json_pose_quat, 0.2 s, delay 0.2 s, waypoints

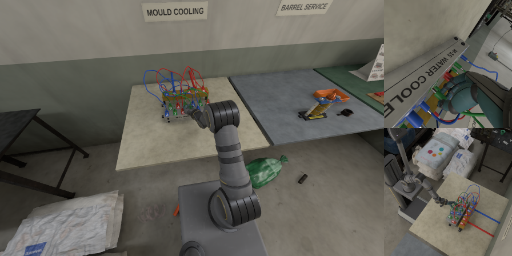R 657 62 94, 93 -28 -22, 27 96 -8, 11, tips 14 27 105, 23 51 105, 5 50 105. Base. Head -9 52. Camera 13 146 676, 62 -9 -78, -15 -99 0
{"arm": {"position": [0.657, 0.062, 0.094], "rotation": [0.613, 0.082, 0.777, -0.115], "gripper": 0.011, "thumb": [0.014, 0.027, 0.105], "index": [0.023, 0.051, 0.105], "middle": [0.005, 0.050, 0.105]}, "base": [0.000, 0.000, 0.000], "head": [-0.149, 0.899]}

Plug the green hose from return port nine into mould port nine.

{"arm": {"position": [0.658, 0.061, 0.106], "rotation": [0.617, 0.099, 0.774, -0.101], "gripper": 0.013, "thumb": [0.013, 0.025, 0.104], "index": [0.023, 0.052, 0.104], "middle": [0.004, 0.052, 0.104]}, "head": [-0.155, 0.893]}
